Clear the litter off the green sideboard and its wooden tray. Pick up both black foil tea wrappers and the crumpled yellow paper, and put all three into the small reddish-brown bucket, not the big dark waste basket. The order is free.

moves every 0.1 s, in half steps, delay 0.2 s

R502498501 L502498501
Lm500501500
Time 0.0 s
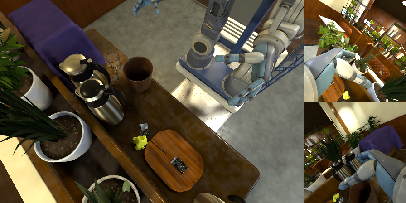C567 R490617406486515402401502514080t513490603i518589604m503590605r489590602e566564401 L540574295404517478476481595081t513510603i518411604m503411605r489410602e635575388

Li498500500m500516499r500509501
Li496500500m500537488r500536496
Li496500500m501547468r502554473
Li497500500m502535463r502544457
Lr502520462
hold
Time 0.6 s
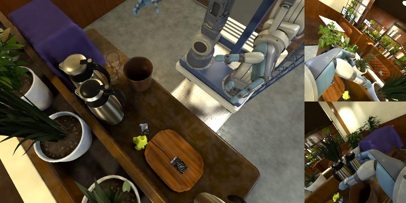C567 R490617406486515402401502514080t513490603i518589604m503590605r489590602e566564401 L540574295404517478476481595065t513510603i514411604m504455584r490458588e635575388

Lm500501494r500501494
Lm500500496r500499496
L499514487
L496538465
L491560444
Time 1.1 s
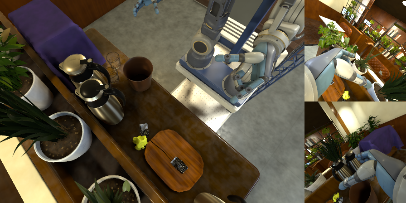C567 R490617406486515402401502514080t513490603i518589604m503590605r489590602e566564401 L540574294404516479476481595061t513511603i513411604m505464563r491467557e635575388

L488574432
L489584427
L492588430
L491590434
L493590438498502499500
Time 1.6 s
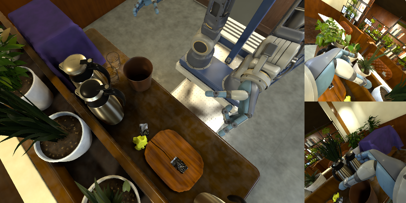C567 R490617406486515402401502514080t513490603i518589604m503590605r489590602e566564401 L537593278404517479476481595061t513511603i513411604m505464563r491466556e628569377

L495594442497506493500
L494596446495510486500
L496598450496514482500
L499600457494516481500
L500602463494516481500
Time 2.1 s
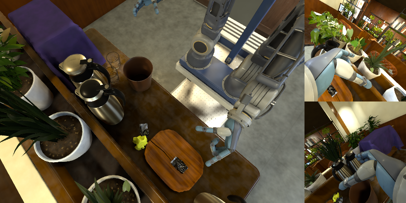C567 R490617406486515402401502514080t513490603i518589604m503590605r489590602e566564401 L535618262404523483480485597061t513511603i513411604m505464563r491466556e615564355

L502604467494514481500
L504606474495514479500
L507606480495516479500e456528411
L506606485494516481500
L507608487494516481500
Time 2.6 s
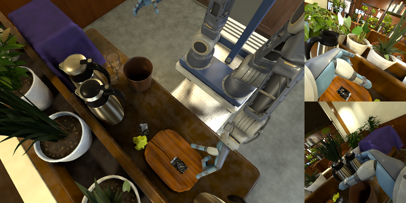C567 R490617406486515402401502514080t513490603i518589604m503590605r489590602e566564401 L535647253408540496492492599061t513511603i513411604m505464563r491466556e599567332

L505608489494516481500
L503608490494516481500
L499608492495514479500
L496608492495514479500
L492606494494514481500
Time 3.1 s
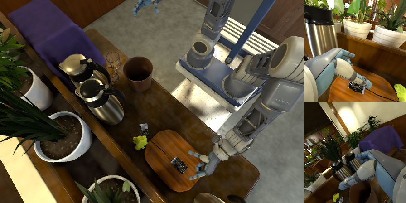C567 R490617406486515402401502514080t513490603i518589604m503590605r489590602e566564401 L536677250417555506506498600061t513511603i513411604m505464563r491466556e588578308

L487600498495514484500e448572445
L484584501497508490500e452564460
L483564503498504496500
L488538503
L493514503
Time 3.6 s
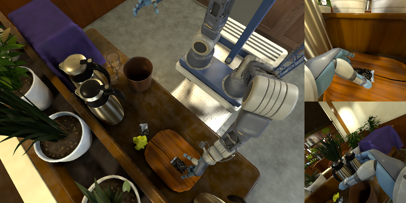C567 R490617406486515402401502514080t513490603i518589604m503590605r489590602e566564401 L533704249426566512516500599061t513511603i513411604m505464563r491466556e575596293

hold
R502500501
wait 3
L502496501
hold
hold
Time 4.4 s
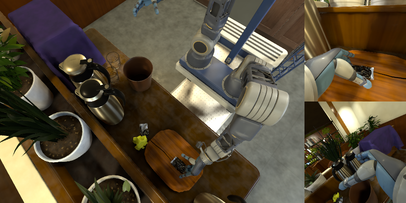C567 R490617406486515402401502514080t513490603i518589604m503590605r489590602e566564401 L532707250427567512517500599061t513511603i513411604m505464563r491466556e573600290

Lt500499500i500501500
L500500503t500489501i500510501
L498504503t500487503i500512503m500500499r500500499
L496506502t500493501i500507501
L494506501t500491501i500510501
L495508504t501481500i501520500m500500497r500500498
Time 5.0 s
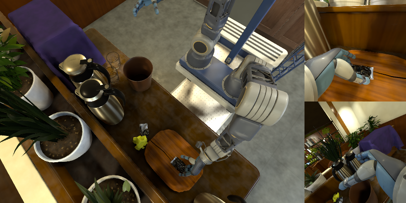C567 R490617406486515402401502514080t513490603i518589604m503590605r489590602e566564401 L531708250427567512517500599046t513501605i513421606m505464562r491466555e572601290

L495508504t500498500i500502500m500499500r501500500
L496506502t500490499i500509499m500500499r500500499
L496506502t499511499i499487499m500500502r500500501
L496508502501500498500r500500501
L497508500
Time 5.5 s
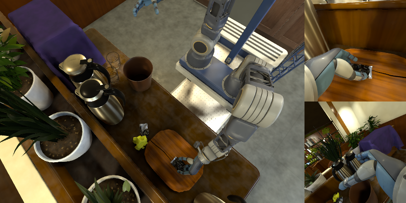C567 R490617406486515402401502514080t513490603i518589604m503590605r489590602e566564401 L530710250427567512517500599028t513489606i513434606m505463561r492466554e571603290

L497508500i500496499
L499510502
L500508503
L502508501
L502510501
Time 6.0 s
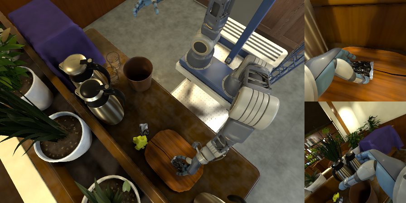C567 R490617406486515402401502514080t513490603i518589604m503590605r489590602e566564401 L529713250427567513517499599045t512500605i512422605m505463562r492466555e569605289

L502510501
L502498501
L500496503
hold
hold
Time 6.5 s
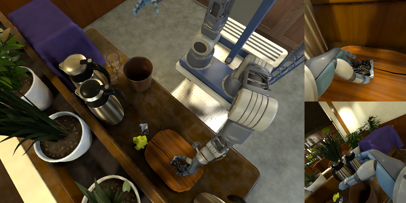C567 R490617406486515402401502514080t513490603i518589604m503590605r489590602e566564401 L529714250427567513517500599045t513500605i513422605m505463562r492466555e569606288

Lt499500499
hold
hold
L502496501497500500500t500494500i500506500
hold
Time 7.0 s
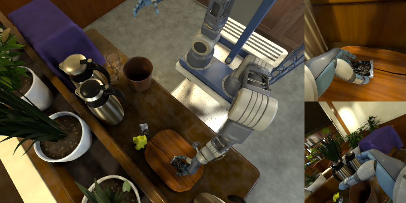C567 R490617406486515402401502514080t513490603i518589604m503590605r489590602e566564401 L529714250427567513517499599045t513500604i513421605m505463562r492466555e569606288

L500496500t500494500i500506500
Lt500495500i500506500
Lt500496500i500506500
Lt500496500i500505500
Lt500496500i500505500
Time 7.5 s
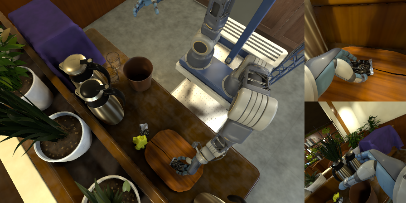C567 R490617406486515402401502514080t513490603i518589604m503590605r489590602e566564401 L529714250427567512517501599033t512492604i513430605m505463562r492466555e569606288

Lt500495500i500505500
Li500505500
Lt500496500i500505500
Lt500496500i500505500
Lt500496500i500505500
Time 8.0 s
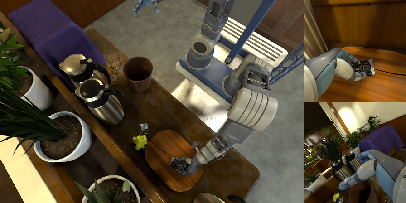C567 R490617406486515402401502514080t513490603i518589604m503590605r489590602e566564401 L529714250427567512517501599024t513487604i513438605m505463562r492466555e569606288

Lt500496500i500505500
Lt500496500i500505500
Lt500496500i500505500
Lt500496500i500505500
Lt500496500i500505500
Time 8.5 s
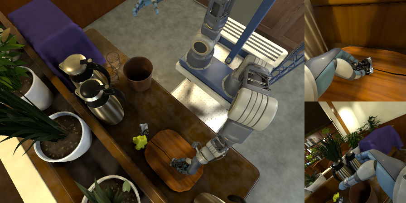C567 R490617406486515402401502514080t513490603i518589604m503590605r489590602e566564401 L529714250427567512517501599015t513481604i513445605m505463562r492466555e569606288

Lt500496500i501505500
Lt500496500i501506500
Lt500496500i501506500
Lt500496500i501506500
Lt500495500i501506499
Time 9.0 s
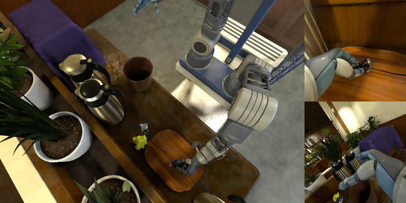C567 R490617406486515402401502514080t513490603i518589604m503590605r489590602e566564401 L529714250427567512517501599006t513476604i514452606m505463562r492466555e569606288

Lt500495500i501506498
Lt499495500i500506498
Lt500494500i500504499
Lt500493499
Lt500493499
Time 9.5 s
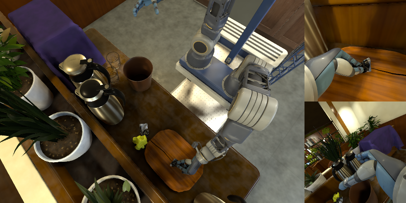C567 R490617406486515402401502514080t513490603i518589604m503590605r489590602e566564401 L529714250427567512517501599000t512472605i514458605m505463562r492466555e569606288

Lt500492499
L500482503501500498500t501493498i501504499
L499458504502500497500t501489496i502509496m500500498r500500498
L494432515505502494500t501489496i502510496m500500497
L488418531507504490500r500500497
L477416552509504484500t500488496i501511496m500500497
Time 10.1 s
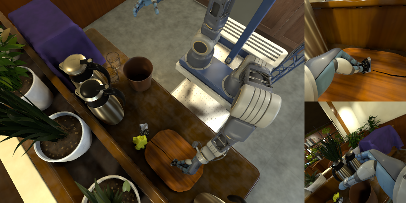C567 R490617406486515402401502514080t513490603i518589604m503590605r489590602e566564401 L529710251428568513517500599000t513469605i515457605m505463562r492466555e570602291

L468426571509504481500r500500498
L463438585510506480500m500500497r500500498
L460448592510506480500t501487496i502511496r500500498
L458454595509506481500m500500497r500500498
L458458595510506483500t501486495i501512495r500500498
